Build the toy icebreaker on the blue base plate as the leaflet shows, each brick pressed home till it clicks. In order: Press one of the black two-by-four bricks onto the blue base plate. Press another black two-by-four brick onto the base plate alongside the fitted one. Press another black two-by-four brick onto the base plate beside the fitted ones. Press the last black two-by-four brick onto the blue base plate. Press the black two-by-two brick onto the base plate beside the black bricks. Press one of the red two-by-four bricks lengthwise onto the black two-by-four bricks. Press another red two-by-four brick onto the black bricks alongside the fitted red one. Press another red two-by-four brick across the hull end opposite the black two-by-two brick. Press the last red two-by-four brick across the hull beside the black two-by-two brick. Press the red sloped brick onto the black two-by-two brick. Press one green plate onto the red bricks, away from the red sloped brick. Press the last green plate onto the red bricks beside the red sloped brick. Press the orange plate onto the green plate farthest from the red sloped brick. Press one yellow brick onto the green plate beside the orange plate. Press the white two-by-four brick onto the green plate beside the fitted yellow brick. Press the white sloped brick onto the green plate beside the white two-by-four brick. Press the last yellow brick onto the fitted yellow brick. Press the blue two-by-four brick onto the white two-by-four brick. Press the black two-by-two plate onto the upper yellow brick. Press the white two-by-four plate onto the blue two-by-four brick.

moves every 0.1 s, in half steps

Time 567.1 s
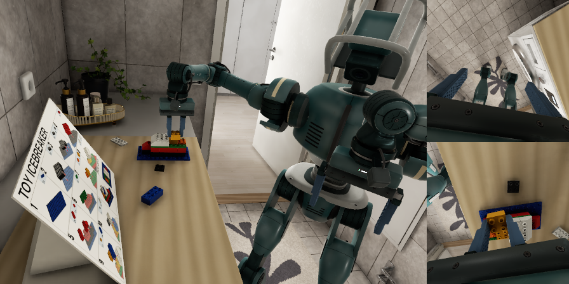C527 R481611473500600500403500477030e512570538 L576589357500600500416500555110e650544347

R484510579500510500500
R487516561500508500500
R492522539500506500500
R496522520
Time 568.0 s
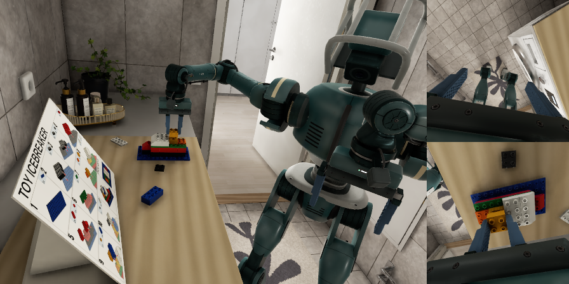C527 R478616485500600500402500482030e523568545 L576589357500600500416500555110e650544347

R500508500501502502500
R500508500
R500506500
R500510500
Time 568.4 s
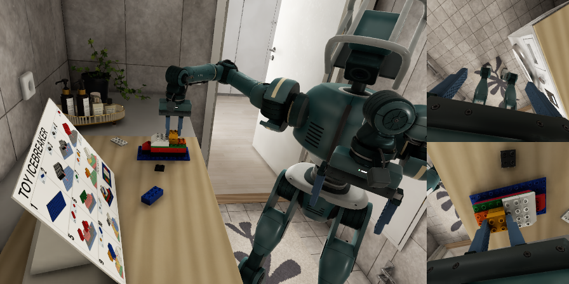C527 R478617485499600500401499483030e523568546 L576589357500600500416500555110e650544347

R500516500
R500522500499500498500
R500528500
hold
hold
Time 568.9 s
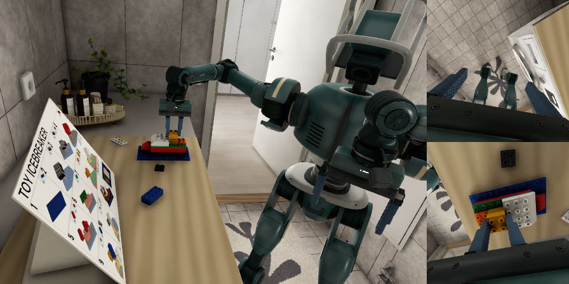C527 R478617485499600500401499483030e523568545 L576589357500600500416500555110e650544347

hold
R500514500
R500502500499498498500e501510502
R500498500e501510502
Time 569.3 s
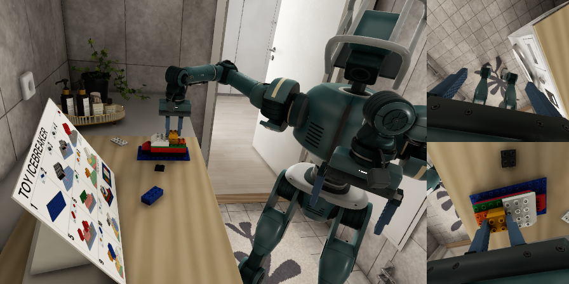C527 R478617485500600500402500482030e523569545 L576589357500600500416501555110e650544347

Re500502500
R500496500
hold
hold
R501502502
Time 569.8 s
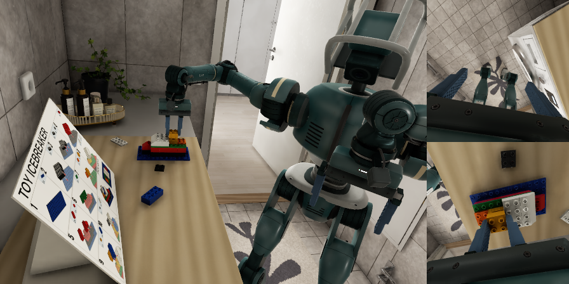C527 R478617485500600500402500482030e523569545 L576589357500600500416500555110e650544347

R501504502
R500506500
R500510500
R500516500
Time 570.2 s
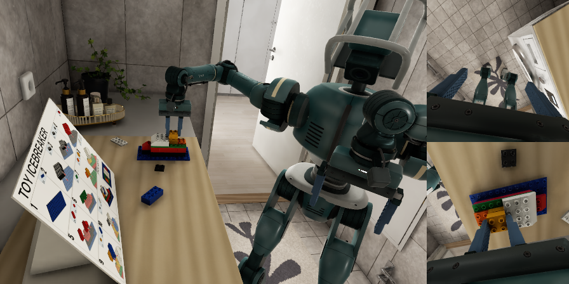C527 R478618485500600500402500482030e523569546 L576589357500600500416500555110e650544347

R498520501
R498522501
R498522501
hold
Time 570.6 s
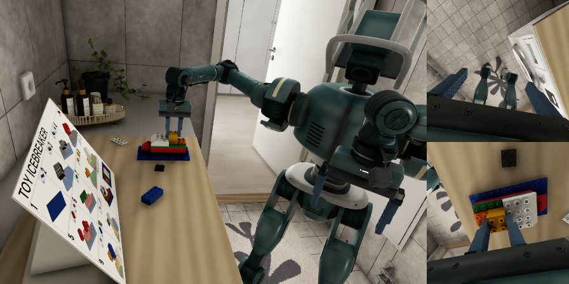C527 R478618485500600499402499482030e523569546 L576589357500600500416500555110e650544347

hold
R498512501
R498502501
R498500501
R500500500500500500510
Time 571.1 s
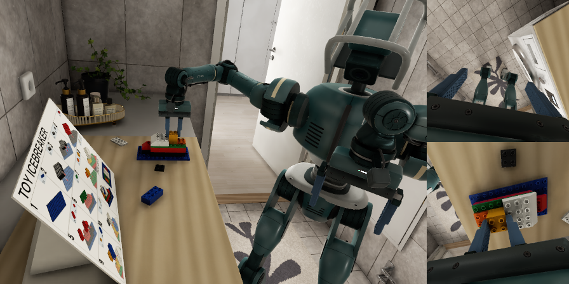C527 R478618485500600500402500482030e523569546 L576589357500600500416500555110e650544347

R500500500500500500509
hold
hold
R500496500
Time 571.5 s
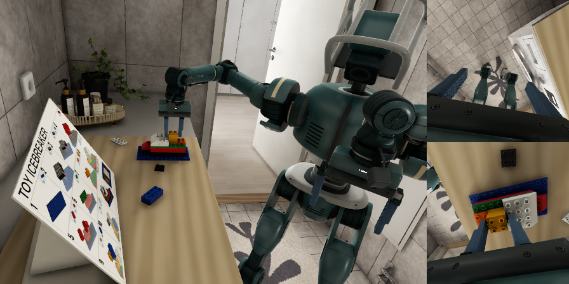C527 R478618485500600500402500482039e523569546 L576589357500600500416500555110e650544347

R499478498500502500500
R500462494500508500540
R499458477500526500540
R496466457500546500539e459508473
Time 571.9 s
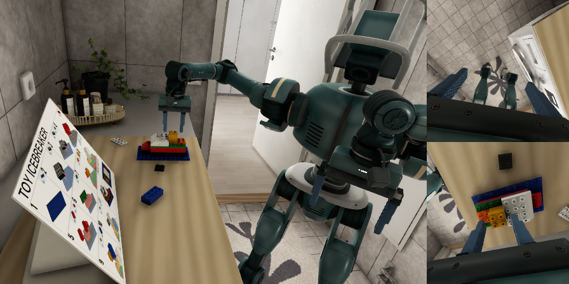C527 R478612483500600500400500490052e521568544 L576589357500600500416500555110e650544347

R493478435500562500500
R490486421500570500500
R490494413502574499500
R489502411500576500500
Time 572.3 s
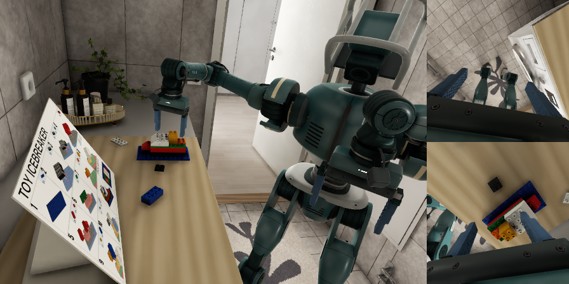C527 R477608470500600500405500531082e508570534 L576589357500600500416501555110e650544347

R490506413500576500500
R490508415501576502500
R492512412501576502500
R492516412500576500500
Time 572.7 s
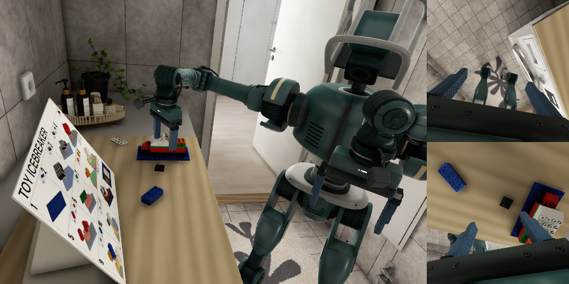C527 R475610449500600501440499580082e497573519 L576589357500600499416501555110e650544347

R490518415500576500500
R491522417499576503500
R491528417499578503500e471514427
R492532418500576500500e477510432
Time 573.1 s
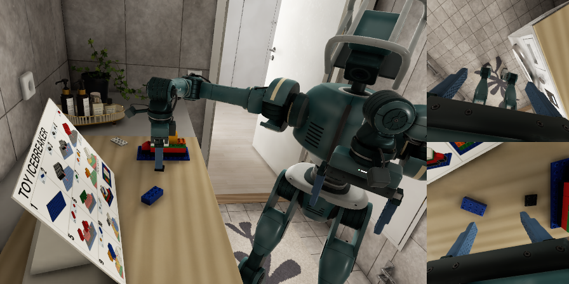C527 R473615432500600500491500600082e490577503 L576589357500600499416501555110e650544347

R492538427500572500500e483512438
R494544437501568502500
R494546458501556502500
R497540478498538501500
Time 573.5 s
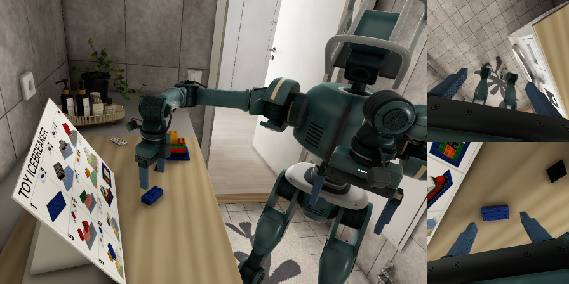C527 R472623418500600501538499593082e487580491 L576589357500600500416501555110e650544347

R500526494498520501500
hold
hold
hold
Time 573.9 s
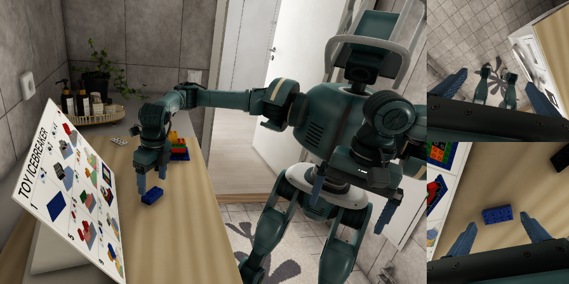C527 R472626417500600500546500589082e487581491 L576589357500600500416500555110e650544347

R499520498
R501542497
R502548499
R500536500
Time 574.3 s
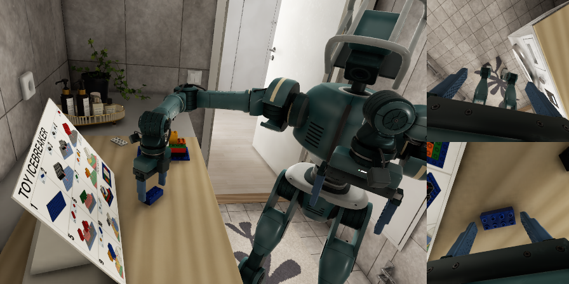C527 R472632417500600500546500589082e487583491 L576589357500600500416500555110e650544347

R500520500
hold
hold
R500500500500500500472
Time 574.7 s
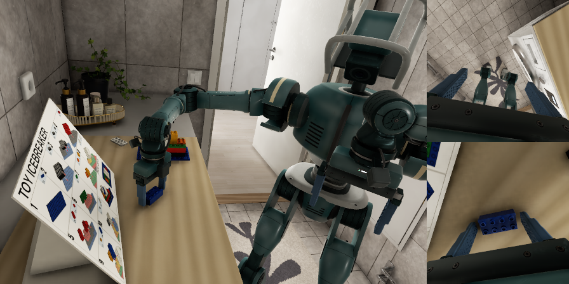C527 R472636417500600500546500589082e487583491 L576589357500600500416500555110e650544347

hold
hold
hold
hold
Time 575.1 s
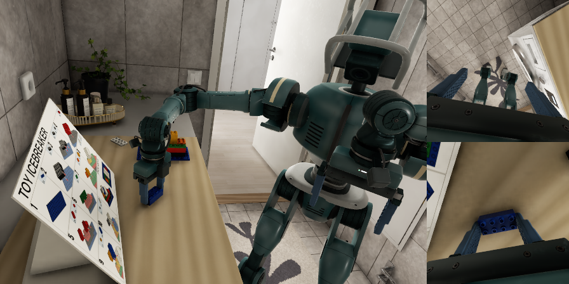C527 R472636417500600500546500589063e487583491 L576589357500600500416500555110e650544347

hold
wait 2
R500474506500496500500
R499450515500490500500
R499434540500482500500
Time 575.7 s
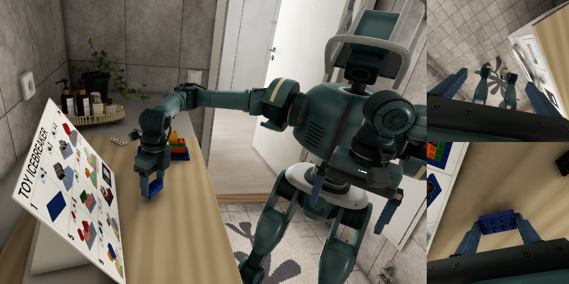C527 R472629419500600500541500591062e487582492 L576589357500600500416500555110e650544347

R498434564500478500500
R496438583500476500500
R497448592499474498500
R496458596501474497500
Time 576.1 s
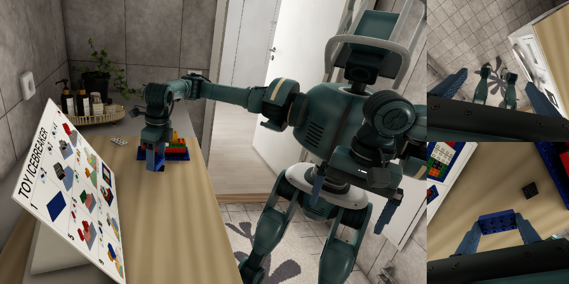C527 R471617437500600499524501597062e491577506 L576589357500600500416500555110e650544347

R495462599502474499500
R496468601500474500500
R497474604500474500500
R497480604500474500500
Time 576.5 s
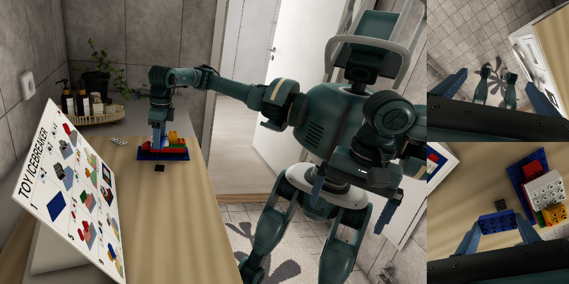C527 R470611455500600499508501600062e500572524 L576589357500600500416500555110e650544347

R497484604502474499500e556484568
R497492598501476497500e556490559
R496500588500478500500
R496514571500482500500
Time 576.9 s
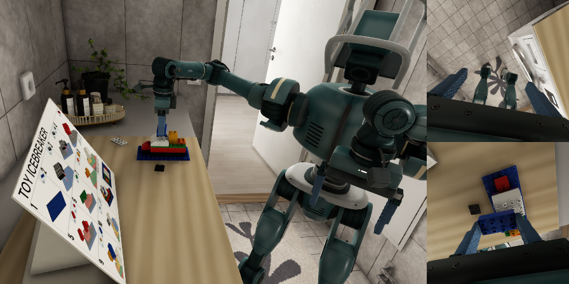C527 R469610478500600499489501599062e511569537 L576589357500600500416500555110e650544347

R498524551502484499500
R499530530502490499500
R499526511500494500500
R501516502
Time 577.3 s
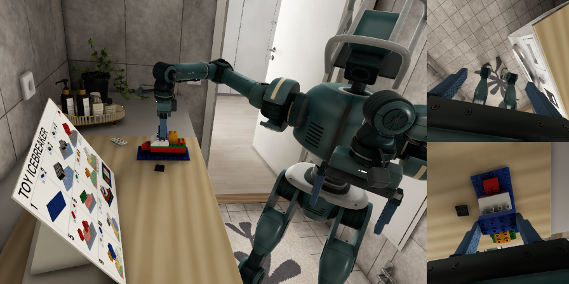C527 R469615483500600500482500598062e516567541 L576589357500600500416500555110e650544347

hold
R500502500
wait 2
R504502501
R511506501501500502500
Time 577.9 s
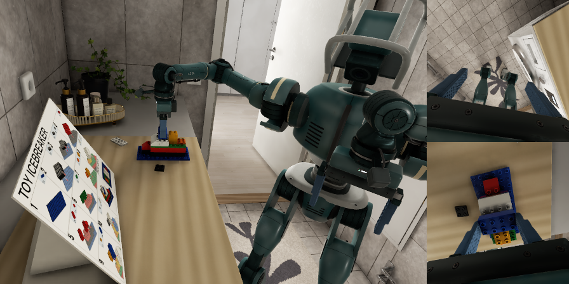C527 R469616483500600500482500598062e517567541 L576589357500600500416500555110e650544347

R509506501
R504506501
R500506500
R500506500
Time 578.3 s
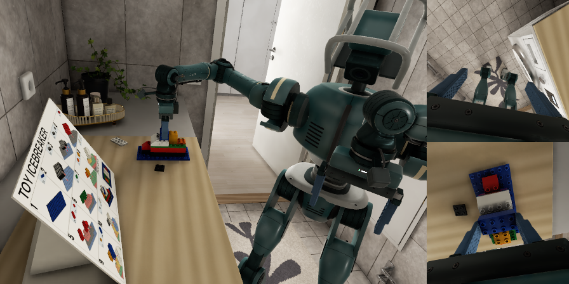C527 R470617483500600500482500598062e518567542 L576589357500600500416500555110e650544347

R500510500
R500518500
R500524500499500498500
R500530500
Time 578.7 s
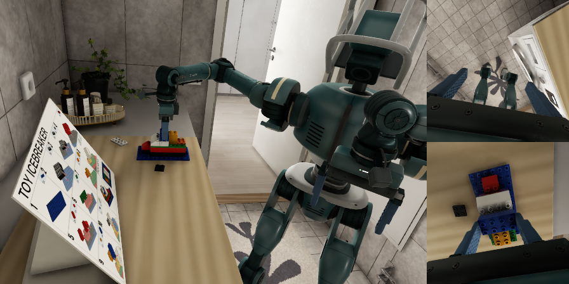C527 R470618483499600500482500598062e518567542 L576589357500600500416500555110e650544347

R500528500
hold
hold
R500514500
R500502500
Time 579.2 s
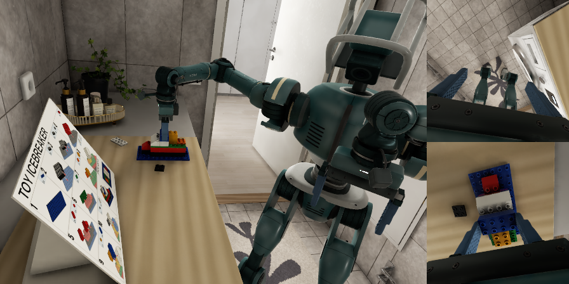C527 R470618483499600500482500598062e518567542 L576589357500600500416500555110e650544347

R500500500500498500500
R500500500500498500510
R500500500500500500509
hold
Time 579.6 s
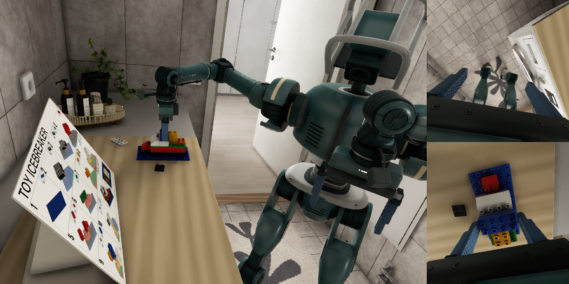C527 R470618483500600500482500598071e518567542 L576589357500600500416500555110e650544347

hold
R500496500
R500480500500496500500e497508499
R501462496500490500473
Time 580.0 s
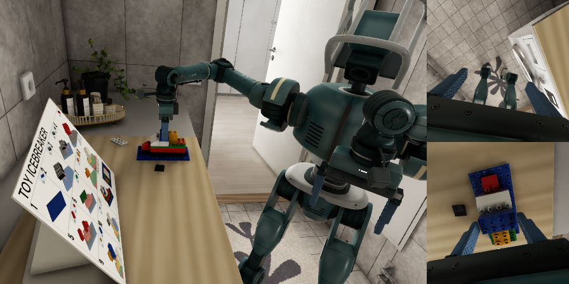C527 R470617483500600500481500598071e518567542 L576589357500600500416500555110e650544347

R501460483500474500500
R500470468500458500500
R501484451500442500500
R501496441500430500500
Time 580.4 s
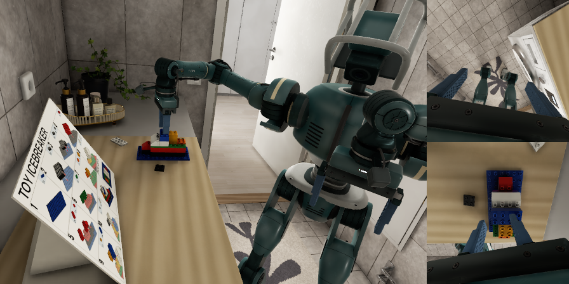C527 R470610477499600500454500589044e513568538 L576589357500600500416500555110e650544347

R500506437500426500500
R500516437499424498500
R500528443499426498500
R501538447500426500500
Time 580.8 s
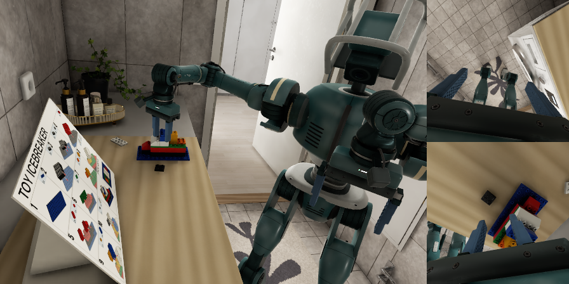C527 R471613464500600500415500553044e505570531 L576589357500600500416501555110e650544347

R501546460500428500500
R500552468500430500500
R501550483500442500500
R501542491500456500500
